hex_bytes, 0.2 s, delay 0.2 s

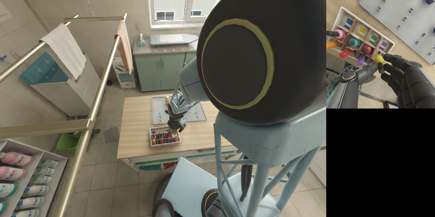R 94 729 360, 8 99 7, 78 -11 61, 12, tips 0 -19 176, 30 16 178, 0 17 179, -30 12 178. Base. Head 31 53. Camera 875, 0 80 60, 100 0 0

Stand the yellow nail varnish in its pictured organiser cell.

8098037FE800800800FFF800800800800800800800800800800800800800800800800800
